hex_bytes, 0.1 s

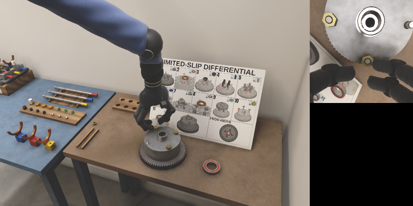R -32 647 783, 0 100 1, -92 0 -39, 21, tips 0 -21 158, 15 26 162, -15 20 160. Base. Camera 1524, -3 57 82, 100 6 0

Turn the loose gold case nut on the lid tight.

84384F7F9800800800DF5800800800800800800800800800800800800
